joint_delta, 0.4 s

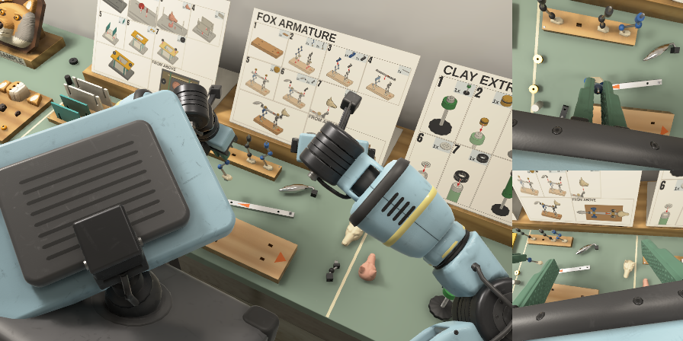R joints 132 36 -73 112 -110 85 58, 565 -96 318, 67 21 -71, 30 -95 0, 110. L joints 104 34 -58 102 -116 102 54, 584 173 156, 35 -4 -94, -6 -100 2, 11. Torso joints 362. Base. Camera -40 -293 991, 56 34 -76, 49 -87 -3

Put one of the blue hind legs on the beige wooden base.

R502499501499501501500500 L565530401686586492703489 T499 B500500500
